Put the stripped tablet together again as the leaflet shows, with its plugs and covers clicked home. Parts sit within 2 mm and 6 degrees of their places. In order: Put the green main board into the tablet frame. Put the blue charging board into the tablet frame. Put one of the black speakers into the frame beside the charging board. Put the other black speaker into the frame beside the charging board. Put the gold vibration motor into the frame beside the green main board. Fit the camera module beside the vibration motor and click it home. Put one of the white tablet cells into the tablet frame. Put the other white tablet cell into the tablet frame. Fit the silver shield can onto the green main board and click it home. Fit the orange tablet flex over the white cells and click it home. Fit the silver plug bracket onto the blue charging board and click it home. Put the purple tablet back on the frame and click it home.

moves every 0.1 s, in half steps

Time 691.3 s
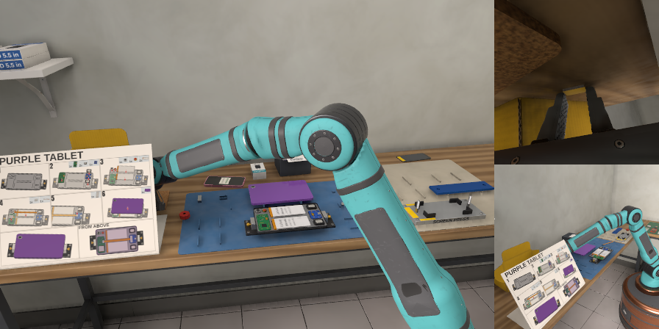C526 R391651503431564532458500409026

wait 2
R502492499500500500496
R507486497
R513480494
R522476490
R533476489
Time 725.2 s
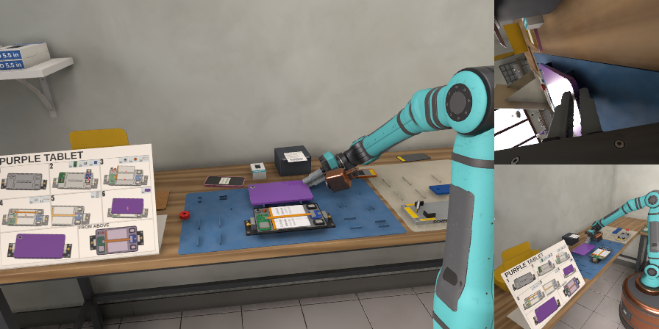C526 R544648512412547494547588504010

hold
R500498498500500500500
R502494498500500504500
R502488498499500510500
R502482498499500516500
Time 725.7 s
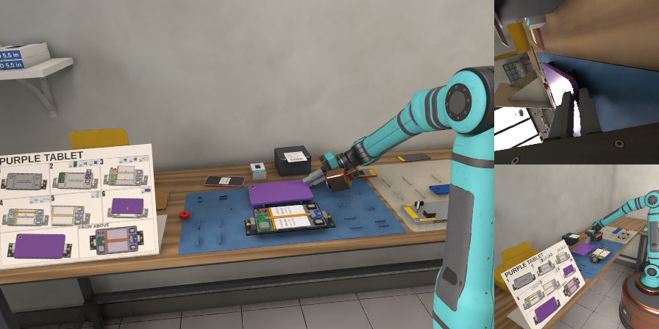C526 R544647512411545493545589503009

R500478498499500520500
R498474498498500524500
R498472498498500524500
R498472498498500524500
R498472498498500524500
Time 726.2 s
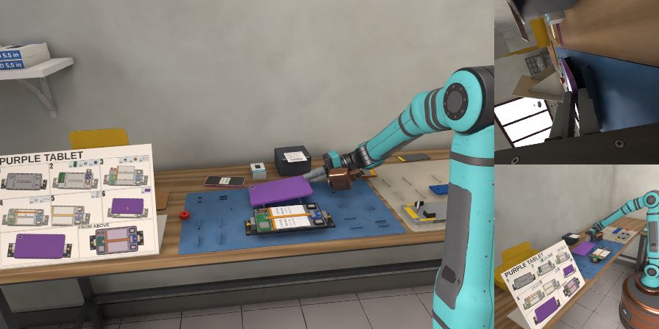C526 R544642512404529493529596502007

R498474500498500524500
R498476500499500522500
R498476500
R498476498
R498472496
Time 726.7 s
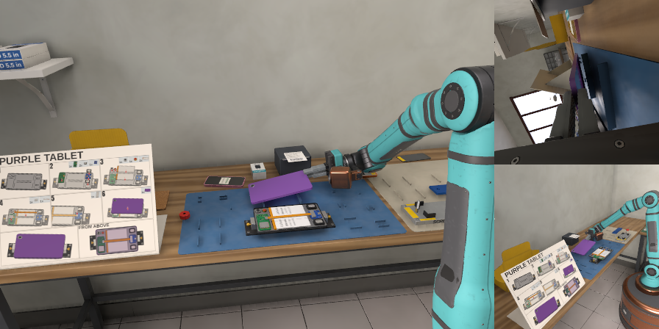C526 R544638513402516493516599501006

R498472496
R500478498
hold
hold
R500496498500500502500
hold
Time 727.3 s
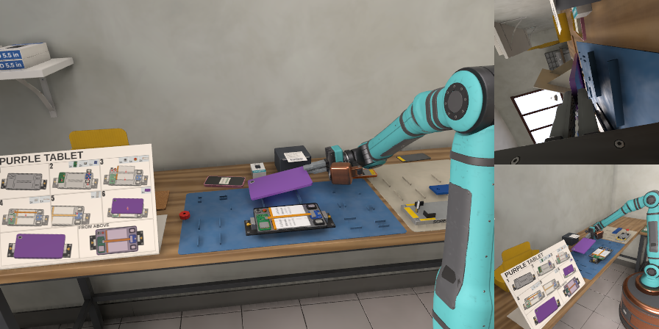C526 R544634512402516493516599501006

hold
R501486490
R501472478
R503456444500500498500
R507450410
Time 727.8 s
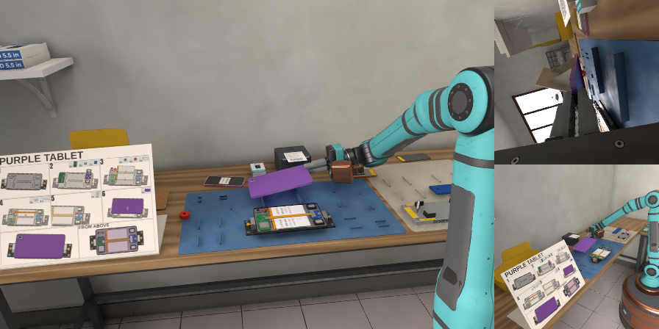C526 R544631509401516493516599501006

R509460372500500496500
R510478352500500496500
R510498348500498494500
R510512360
R508518394
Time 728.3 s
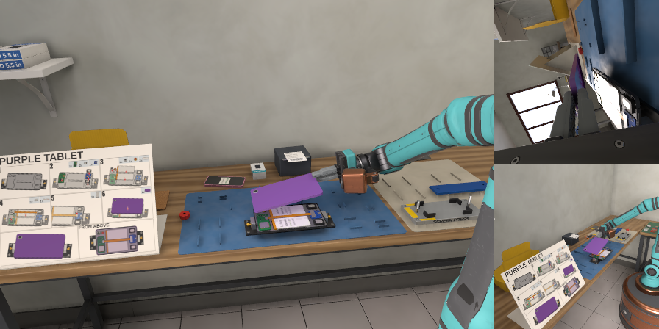C526 R546626481402519493519598501006

R505522430
R502520464
R501518486
R500512494
R500508498
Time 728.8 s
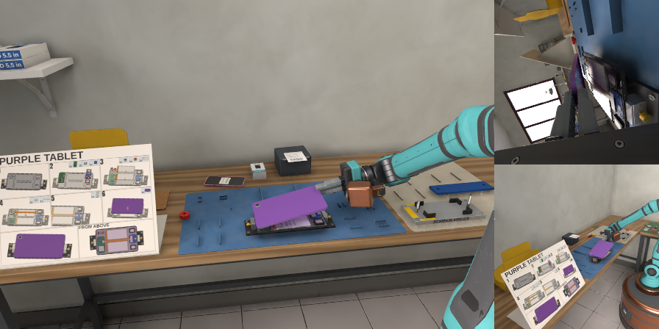C526 R546631472402519492519598501006

hold
hold
hold
R500502500
R500506500
R500508500
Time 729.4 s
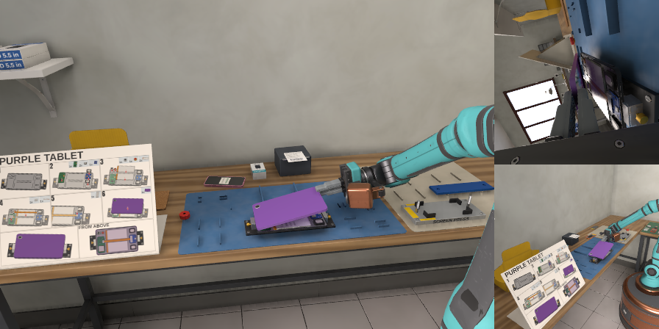C526 R546632472402519492519598501006

R500506500500500500510
R500502498500500500508
hold
hold
R502500498
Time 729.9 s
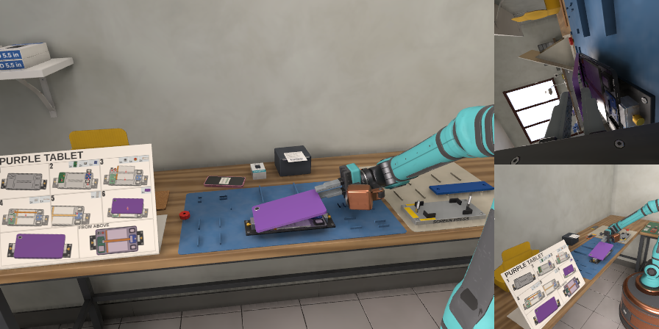C526 R546633472402519492519598501014

R502504500500500498500
R504512500502502494500
R504520500503502488500
R504526498503502484500
R504528496502500480500
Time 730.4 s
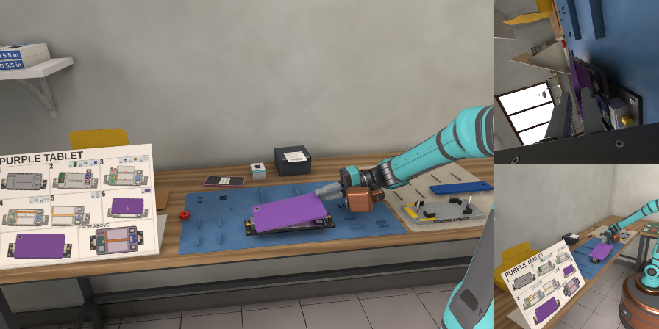C526 R547637473404526493525597502014

R502530498502500478500
R504526498502500478500
R504522498502500480500
R504518498501500484500
R502514498501500488500
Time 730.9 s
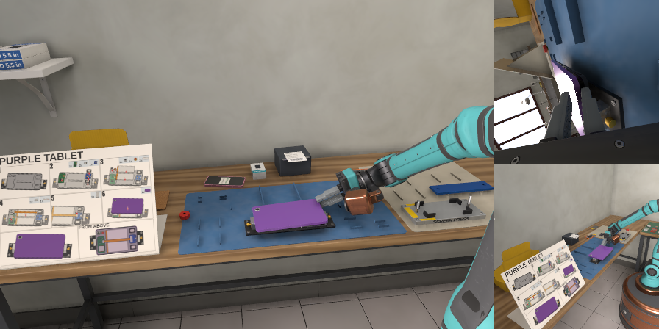C526 R548642472408539494539592503014

R502512498
R502510498
R504508498
R506504500
R512498501
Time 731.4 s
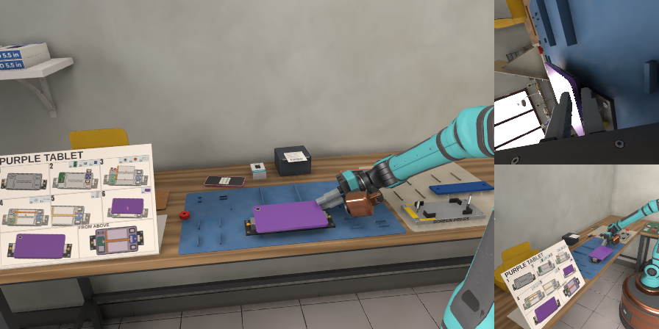C526 R548644473409541494541591503014

R516492499
R512478497
R502464496500498498500
R487448489501486484500
R475440482504472468500
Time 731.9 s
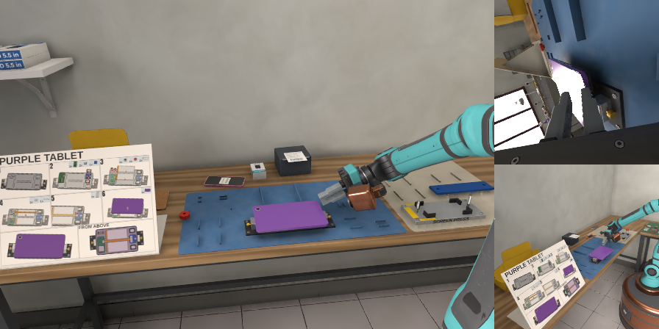C526 R549638472411545490544590505014

R466446475511456451500
R464460471516444442540
R461476471523438437540
R461486471527438437540
R459494475536438439522
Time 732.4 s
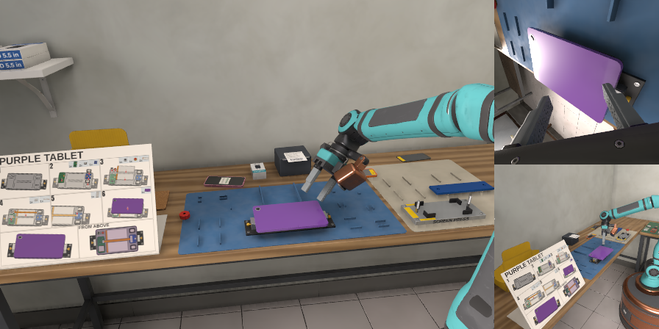C526 R541632466446579470568561539070

R458500476539438442500
R455504481546438446500
R452506483548438451500
R449508485551440457500
R448510484549446464500
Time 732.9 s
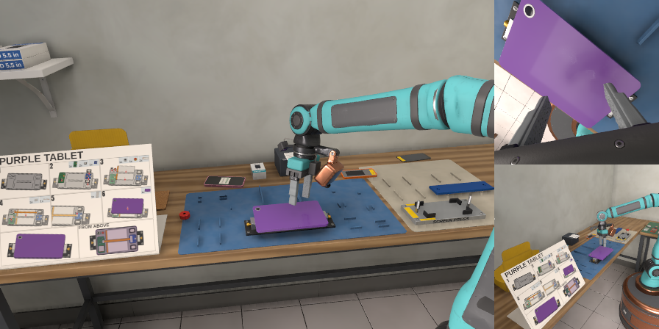C526 R531633463491599487556516582070

R452510486538460477500
R461510487523476488500
R475506491
hold
hold
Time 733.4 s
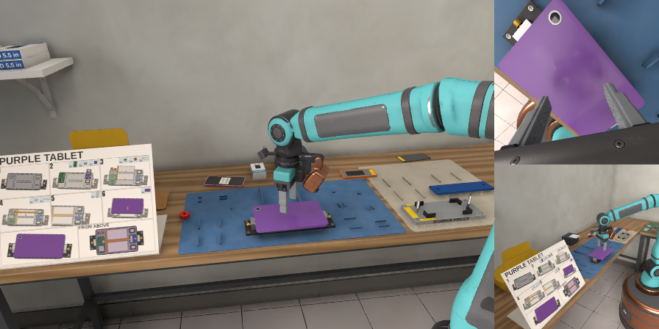C526 R524635461500600500544500590070

hold
R511516490
R517532485
R517542485
R511536490
R505526496
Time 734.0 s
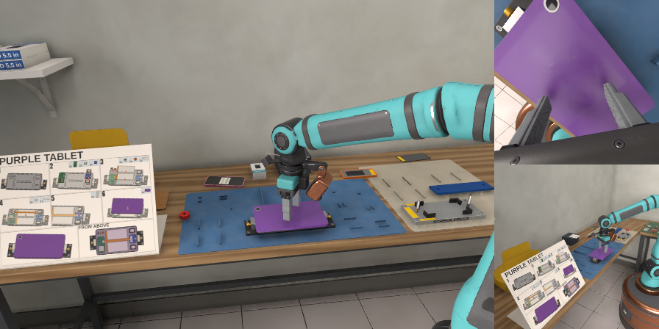C526 R526641459500600500544500590070

R503518496
R503510496500498500500
hold
R501502497
R499502498
R497504499
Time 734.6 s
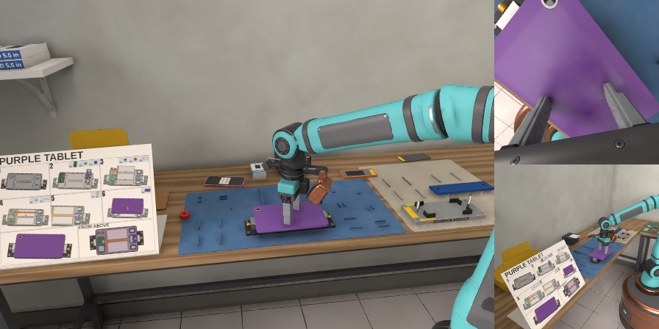C526 R527643459500600500543500590070

R498504501
R499504503
R500504504
R501504502
R502506499
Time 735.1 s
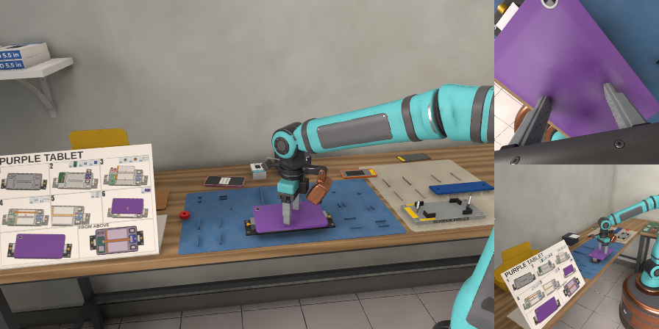C526 R526643459500600500543500590070

R502510499
R502516499
R502524499
R502530499
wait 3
R502512499
R502498499
R502486499
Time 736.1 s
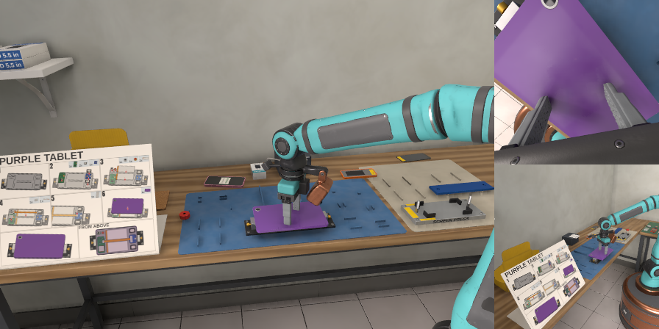C526 R526644459500600500543500590070

R502474499
R502450499
R501428497
R501414497
R501412497501500502530
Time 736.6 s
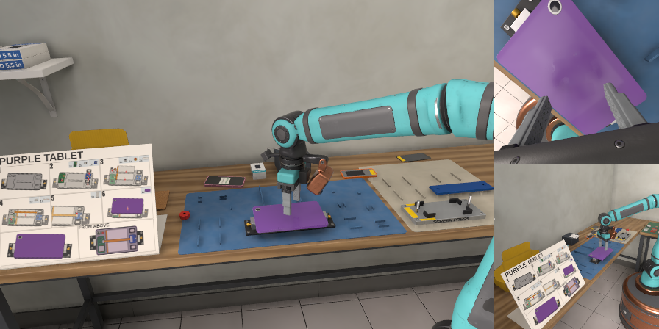C526 R526634459500600500543500590070

R502430499
R502450499500500500500
R502472499
hold
hold
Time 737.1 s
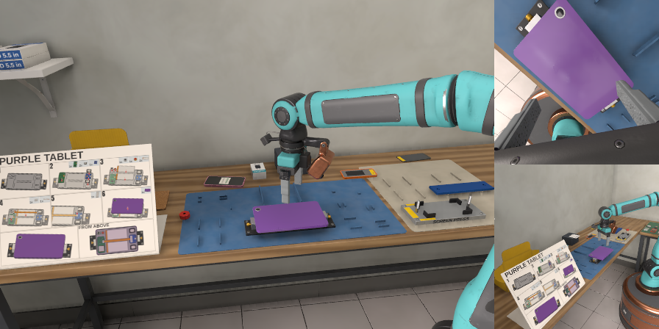C526 R527624459500600500543500590100

hold
hold
hold
hold
hold
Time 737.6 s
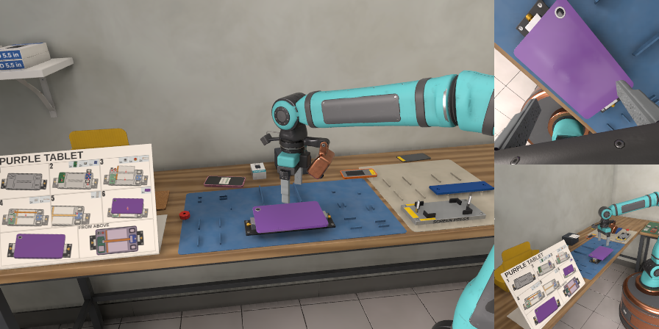C526 R527624459500600500543500590100

hold
hold
hold
hold
hold
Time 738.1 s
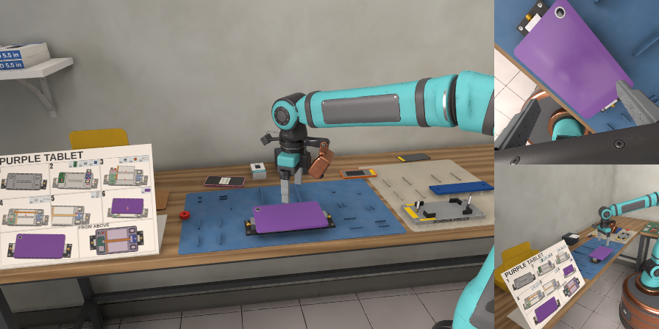C526 R527624459500600500543500590100

done
